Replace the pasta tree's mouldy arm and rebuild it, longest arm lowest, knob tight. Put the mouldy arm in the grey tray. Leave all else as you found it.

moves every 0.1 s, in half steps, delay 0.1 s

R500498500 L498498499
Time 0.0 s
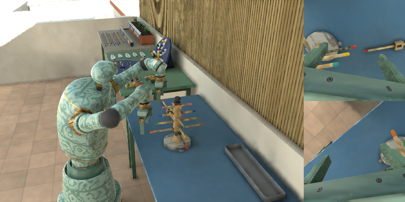C526 R484711597500600499519501598110e449660535 L507708681500600500518500598110e482670748

R497496501 L497496501
R497488501e497492501 L497488501e493482500
R497476501e493482503 L497476501e486466501
R496466500499500497500e491472504 L496466500e485456498
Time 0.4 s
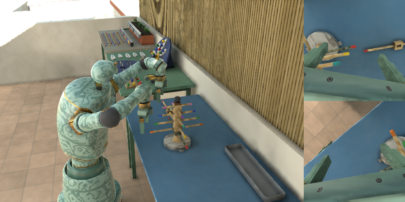C526 R484710598500600499519500598110e448660535 L507706681500600500518500598110e481668748

R496462500e488464504 L496462500501500498500e482452498
R497454501e486456508 L497452501499500497500e480444497
R497446501e485452509 L497446501e480442495
R499452502e488456509 L497452501e484448495
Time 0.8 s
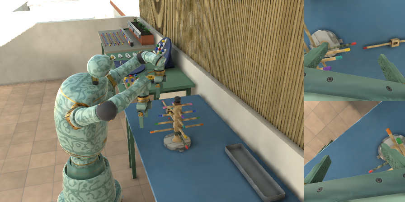C526 R483700598501600499519501598110e446652536 L506697681501600500518500598110e478657747

R500456500e488458509 L500456500e486452496
R500458500e487458506 L500456500e487452494
R498458499e487456506 L497458501e487452494
R498456499e486454508 L497456501e487452494
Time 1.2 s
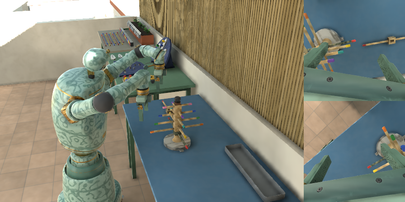C526 R483690598501600499519500598110e443642538 L506687681501600500518500598110e474646746

R499456502e488456509 L499456502e487454494
R500462500e490462508 L500462500e489458495
R500466500e491464506 L500466500e491460495
R500460500e490460505 L500460500e490456494
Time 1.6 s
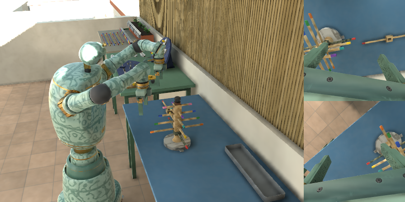C526 R483682598501600499519501598110e440633540 L506678682501600500518500598110e471636745

R497456501e489456507 L498456499e490454494
R498454499e489454507 L497456501e490454494
R500456500e490456508 L499456502e490454494
R500460500e491458506 L500460500e490456494
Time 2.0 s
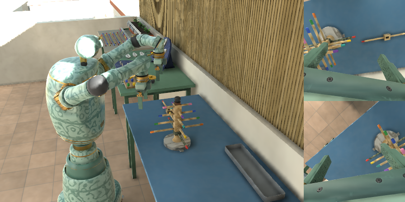C526 R483672598501600499519500598110e438623541 L506669682501600500518500598110e469626743

R500462500e491460506 L500462500e491458495
R500460500e491458506 L500460500e491456495
R500456500e491456506 L498456499500500500500e491454492
R498460499e491458506 L498458499e493456493
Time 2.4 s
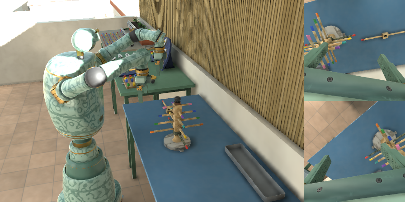C526 R484663598501600499519500598110e436614543 L506660681501600500518500598110e467617742

R498462499e493460507 L500460500e493458493
R500462500e494462506 L502464501500500500500e494460494
R500462500e496460507 L500464500e494460494
R500466500e496462507 L500466500e496460495
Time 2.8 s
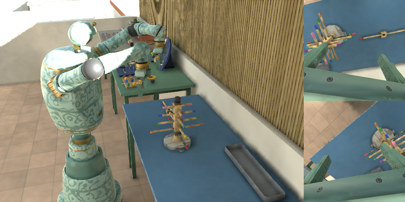C526 R484655597501600499519500598110e435605545 L506652681501600500518500598110e465607741

R500470500500500500500e497466505 L500470500500500500500e495464497
R500482500e498476503 L499482502e497476498
R500492500 L500492500
hold
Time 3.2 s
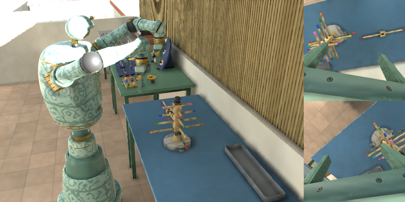C526 R484650598501600499519501598110e434598546 L506647681501600500518500598110e464600740

R500498500
L497496501500500500500
hold
hold
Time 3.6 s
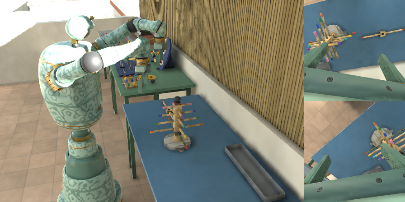C526 R484650597501600499519501598110e434598546 L507647681501600500518500598110e464600740

L487512506
L471532517499500497500
L454552528500500493500
L443566535498500492500
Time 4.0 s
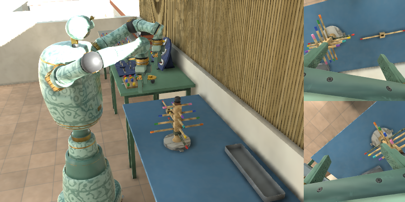C526 R484650597501600499519500598110e434598546 L503652684502600500518500598110e463602743

L438574537498500492500
L438574537500500493500
L446560530499500494500
L460544523
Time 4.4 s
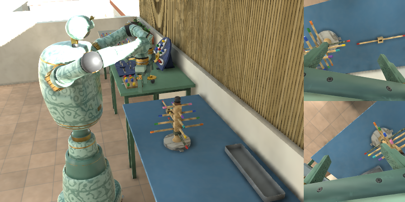C526 R484650598501600499519500598110e434598546 L490668692508600499519500598110e457610757

L477524514500500500500
L491508504500500500500
L498500499
hold
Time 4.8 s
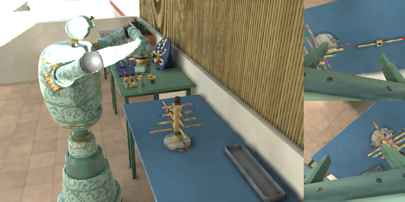C526 R484650598501600499519501598110e434598546 L486672694509600498518500598110e454614763

hold
R499498502
R497498505503502502500
R495500511508506502500
R496502518513510501500e498500496
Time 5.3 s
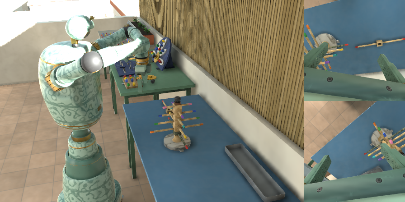C526 R484650598500600500519500598110e434598546 L486672694509600498518500598110e454614762

R495500527518512502500e496498495
R491498537522516502500e495502492
R489498545527522505500e496506491
R489494549532528508500e496506491
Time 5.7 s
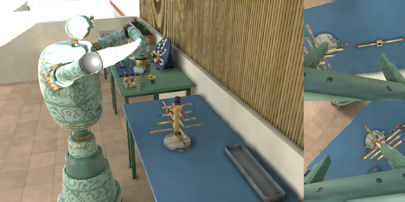C526 R483650604500599513528488595110e433599545 L486672694509600498518500598110e454614762

R489488556538532511500e492506486
R486480564542536516500e492508486
R488470570547542522500e493512484
R492460570552548527500e493512484
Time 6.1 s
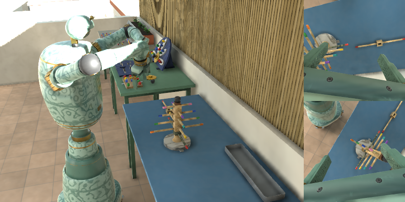C526 R481648616497592539551468580110e432600542 L486672694509600498518500598110e454614762

R497448571556556535500e490510482
R501438567558560543500e488510481
R510426560562564552500e488514478
R522416549567566560500e488516478
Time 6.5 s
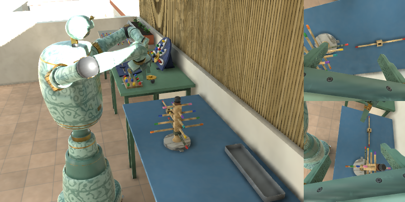C526 R480638631500569572584461537110e430602539 L486672694509600498518500598110e454614762

R534412533569566568500e488518478
R548412513571568579500e488518478
R561420493573568584500e486518477
R571434473574568590500
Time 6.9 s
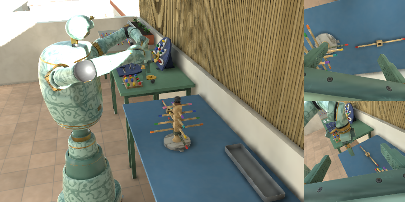C526 R487619639517530594598506480110e427604535 L486672694509600498518500598110e454614762

R576452453575568595500
R580472434577566599500
R576498418579566600500
R568526408577566599500
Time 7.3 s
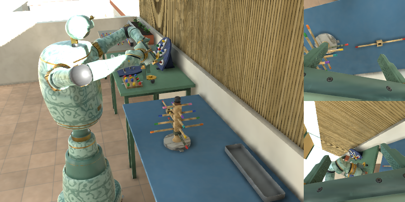C526 R503608630553503585549580466110e424607531 L486672694509600498518500598110e454614762

R554552401574566597500
R537574398574568597500
R516592402569568594500
R492608406564570591500
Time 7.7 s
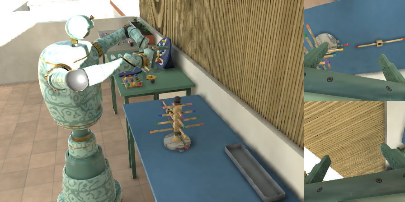C526 R515618609583514555473595516110e420611526 L486672694509600498518500598110e454614762

R469612413555570586500
R450610425548568579500e484508488
R434606431542568577500e487510490
R421598442533564572500e489510491
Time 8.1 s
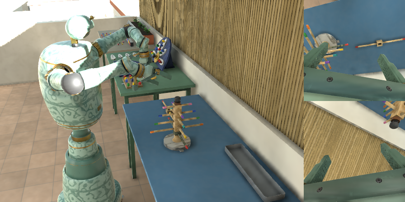C526 R510641591582551526448547572110e416613523 L486672694509600498518500598110e454614762

R409586449527560566500e484512488
R407572457520554559500e485506491
R407562464513550555500e491506495
R412548472507542549500e495506497
